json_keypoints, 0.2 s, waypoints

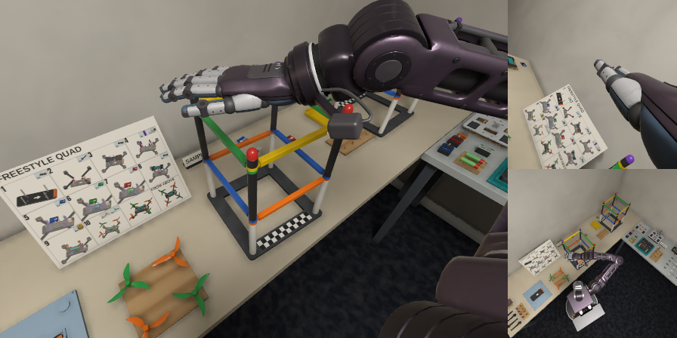R 385 -100 1267, 24 34 -91, 51 75 42, 24, tips 47 87 62, 22 120 81, 4 129 86, -15 121 82, -33 103 72. Base. Head -23 47. Camera 124 -34 1481, 63 -26 -73, -39 -92 0
{"arm": {"points": [355.2, -140.9, 1375.3, 373.2, -116.3, 1257.2, 395.8, -83.0, 1275.9], "thumb": [46.7, 87.5, 62.3], "index": [22.2, 120.2, 81.1], "middle": [3.8, 128.9, 85.6], "ring": [-14.7, 121.4, 82.1], "little": [-33.1, 102.9, 71.6]}, "base": [0.0, 0.0, 0.000], "head": [-0.399, 0.821]}

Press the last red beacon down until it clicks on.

{"arm": {"points": [332.9, -132.1, 1422.2, 347.5, -105.3, 1304.0, 366.8, -70.0, 1322.8], "thumb": [46.6, 87.6, 62.8], "index": [22.2, 119.7, 81.8], "middle": [3.7, 128.0, 86.2], "ring": [-14.9, 120.8, 82.7]}, "head": [-0.399, 0.823]}
